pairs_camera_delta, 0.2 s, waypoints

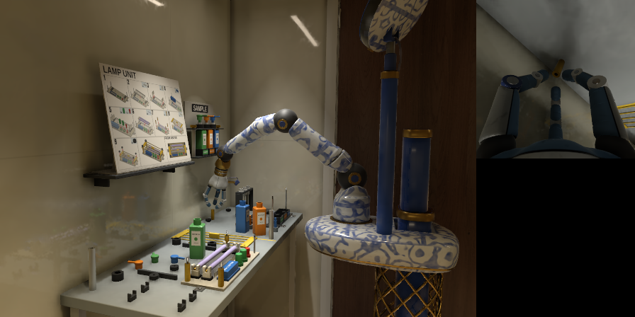R -112 210 1730, -22 93 29, -16 25 -95, 26, tips 0 -21 146, 18 10 146, -18 11 146. Base. Camera 430, 0 -100 -8

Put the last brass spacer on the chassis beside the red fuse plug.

position x=-1 y=+10 z=+2 grip=+2 thumb thumb_x=+0 thumb_y=-1 thumb_z=+0 index index_x=+2 index_y=+1 index_z=+0 middle middle_x=-1 middle_y=+0 middle_z=+0
